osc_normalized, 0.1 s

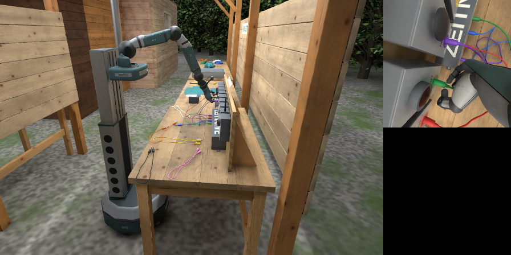R 651 291 1008, 56 69 -46, 0 -56 -83, 9, tips 18 30 106, 18 64 108, 6 43 76. Base. Camera 621 -1512 1509, -8 92 -39, 100 9 1

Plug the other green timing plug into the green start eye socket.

[-0.009, -0.002, 0.003, 0.000, 0.000, 0.000, 0.80, 0.000, 0.000, 0.000, 0.000, 0.000, 0.000, 0.000, 0.000, 0.000, 0.000, 0.000, 0.000]
